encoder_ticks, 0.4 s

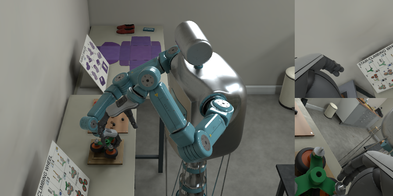R joints 64 14 -84 55 89 -105 -144, 411 -156 79, 0 0 -100, -99 -12 0, 29, tips 16 25 124, 24 69 125, 7 69 125. L joints 105 50 -47 91 74 -113 32, 464 327 592, 0 0 -100, -100 0 0, 96, tips 15 12 123, 21 -106 124, 4 -106 125. Torso joints 456. Base. Camera 668 1327 1437, -24 -78 -58, -96 29 0
2778,2210,1097,2676,3060,858,406,29,16,25,124,24,69,125,7,69,125,3243,2615,1512,3086,2887,758,2414,96,15,12,123,21,-106,124,4,-106,125,456,0,0,2048

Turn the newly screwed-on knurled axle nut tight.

2777,2211,1097,2679,3059,859,409,20,16,29,124,24,64,125,7,64,125,3243,2615,1512,3086,2888,758,2414,96,15,12,123,21,-106,124,4,-106,125,456,0,0,2048
